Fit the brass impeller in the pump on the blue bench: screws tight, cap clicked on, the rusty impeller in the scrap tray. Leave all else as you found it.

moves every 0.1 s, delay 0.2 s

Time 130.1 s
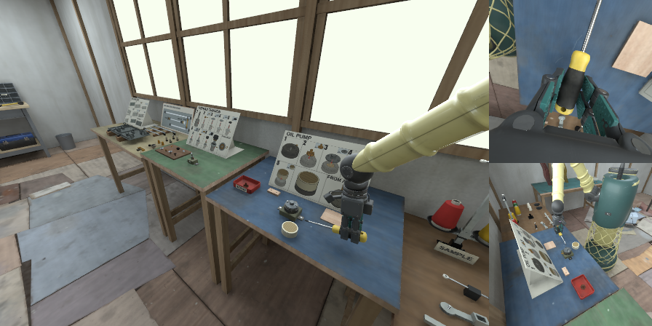C527 R588615361517598486563500578032e603473289

R482491516492499489500e460507526
R485492512
R488491509500500500500
R490486508503500504500
R488481510506500508500
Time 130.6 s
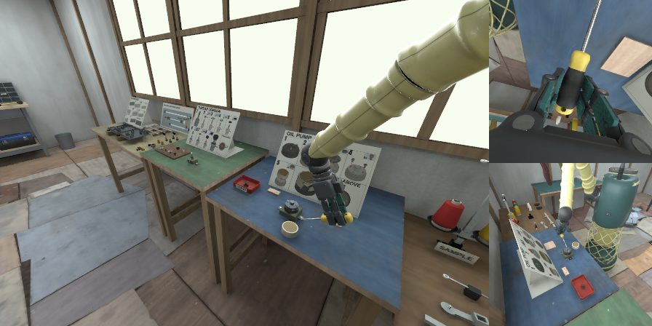C527 R578608370539587470561500579032e579474303

R485477512508500510500e521492481
R482477513508500510500e522495483
R480479516508500511500
R478482518508500511500
R477485519509501511500
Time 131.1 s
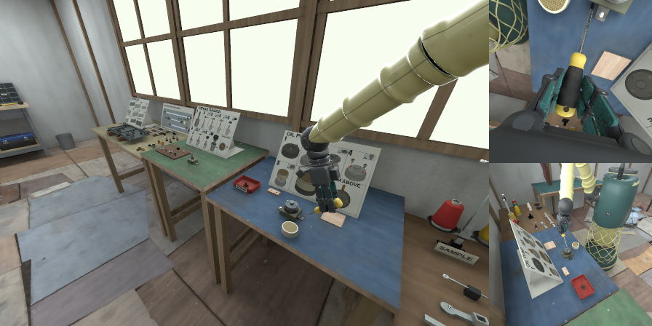C527 R570597377526595480562500579032e586471296

R475487519509500511500e517502495
R475491518509500511500e518504498
R478494518508500510500
R483496514506500508500
R488498509504500505490
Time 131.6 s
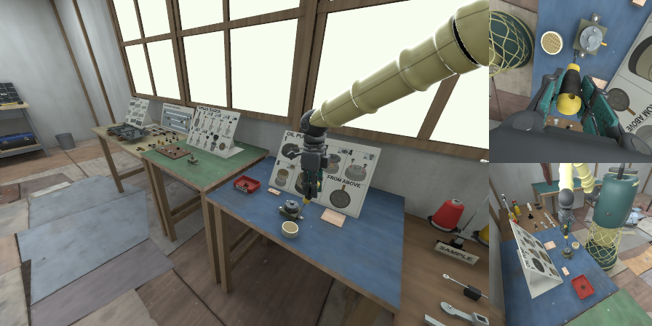C527 R558591386509599494562500579032e592472293

R494499504502500503500
hold
hold
R500499499501500501500
hold
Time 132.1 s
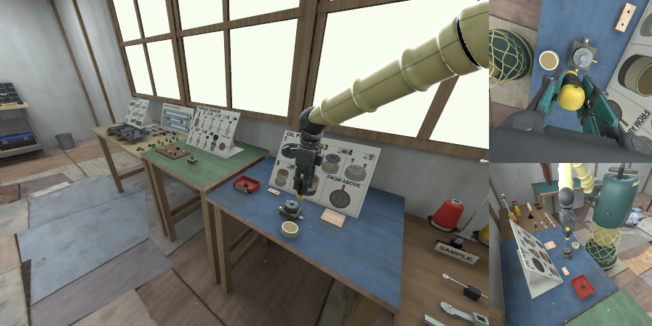C527 R553590390500600499562500579031e594473294

hold
hold
R499496500500493500500
R499492499500484500500e514505499
R499487498500471500500e525510498
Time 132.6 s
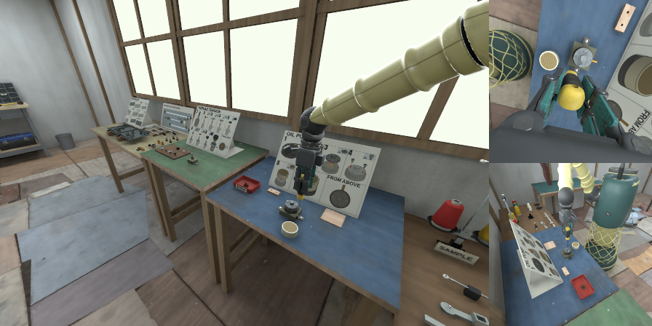C527 R553589390500600500561500579031e596473294

R498485498500460501500e531514499
R495487498500453501500e532517503
R491490498500449500500e530519507
R489492498500448500500e526520509
R489493498500448500500e523521510
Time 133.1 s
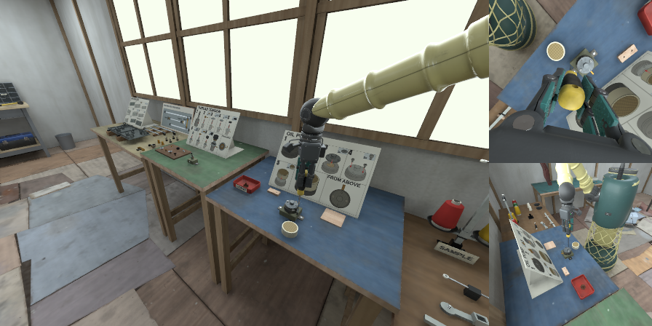C527 R551583389500600500496500600031e611481294

R488494497500449501500e521521510
R488494497500449501500e518521511
R488494498500448500500e516520511
R488494498500448500500e513519512
R488494498500448501500e512519512
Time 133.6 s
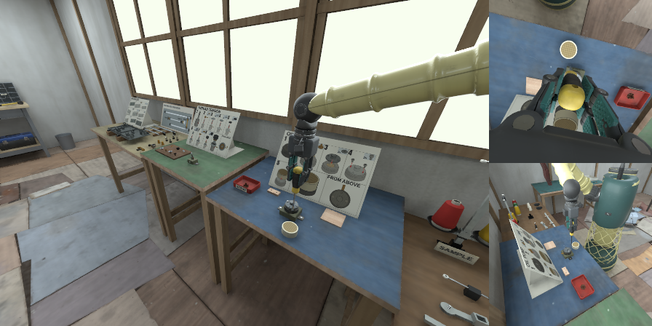C527 R546579388500600500420500560031e620489298

R488494498500448501500e510519512
R489494498500448500500e508519512
R490495500500448500500e506518513
R491497504500449500500e504519515
R492498507500449500500e503519516
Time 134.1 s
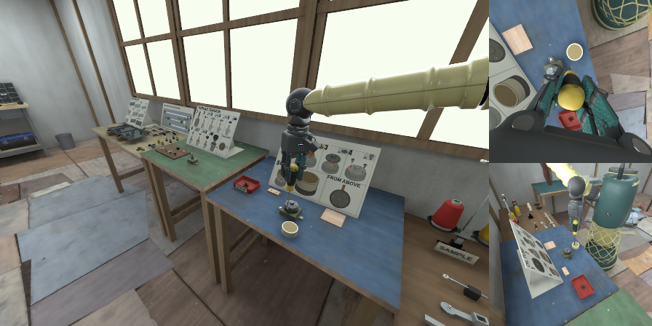C527 R539576387500600500410500457031e627502306

R493499510500448500500e502520517
R494500511500448501500e501519516
R494500512500448501500e500519516
R495500512501448500500e499519516
R494500512501448500500e497518515
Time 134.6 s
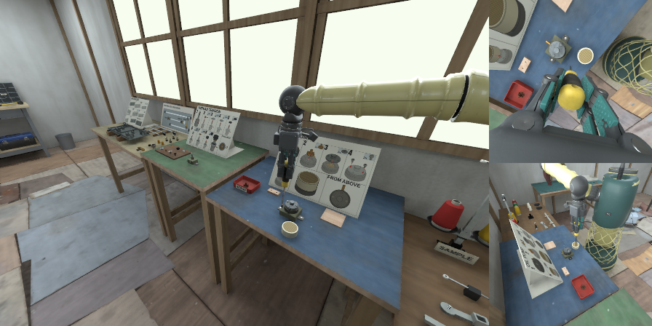C527 R535575391500600500486500401031e628512315

R494500511500448500500e496517515
R494500512500448500500e496517514
R494500512500449500500e496516514
R495500511500451500500e495515513
R495500510501455501500e496513511
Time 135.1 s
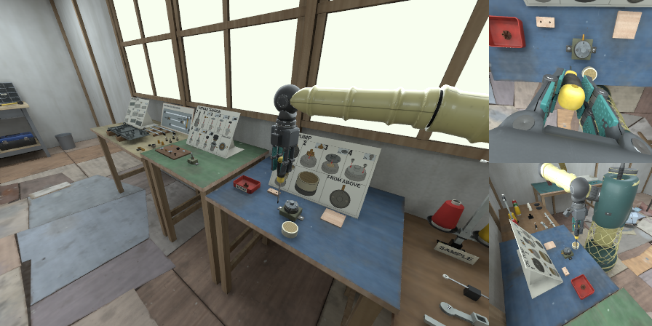C527 R532575398500600500575500434031e626522323

R496500507501466501500e497510508
R497499504500478500500e497506505
R498499502500489500500
hold
hold
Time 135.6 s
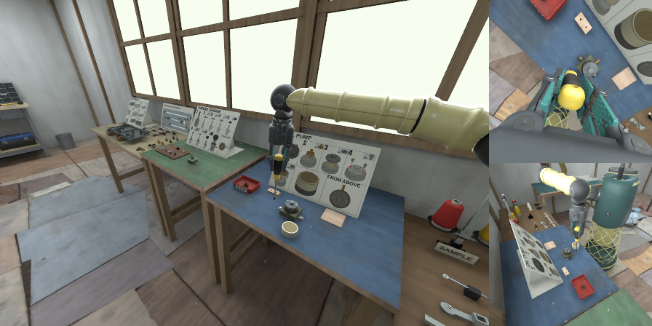C527 R530575402500600500600500490031e624526327

hold
R504500498
R510499497
R518499496
R524499494
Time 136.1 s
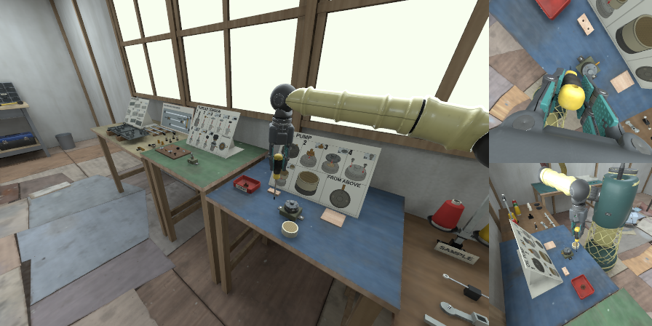C527 R531575402500600500600500493031e625526326

R528498493e520505487
R529498493500500499500e521506486
R528500494e519505486
R525501494e517504487
R518502496
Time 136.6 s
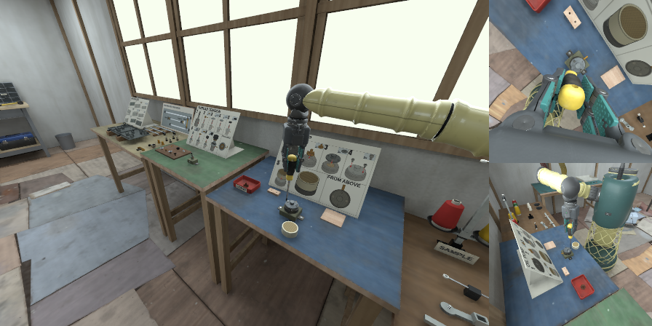C527 R546575399500600500600500493031e637529318

R511505497
R504507499
R500507500
R499505500
R500503500
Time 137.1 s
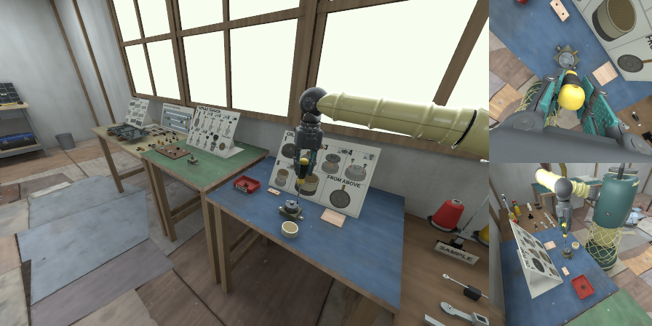C527 R553578397500600500600500493031e641531315

R500503500
hold
hold
R500503500500522499500e499497499
R500503499500543500500
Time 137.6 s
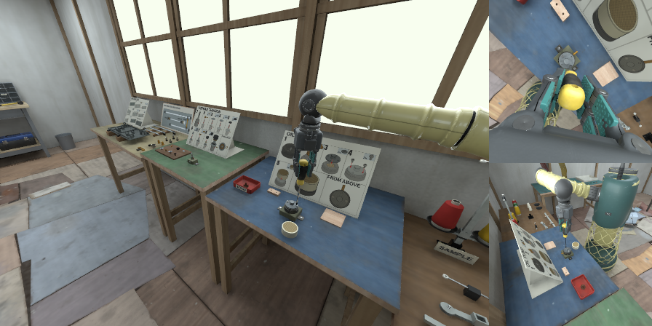C527 R553578398500600500600500493031e641531316

R500503499500551500500e498490496
R499503499499552499500
R499503499499552499500e495488497
R499503499499551499500
R499503500499551500500e495488497
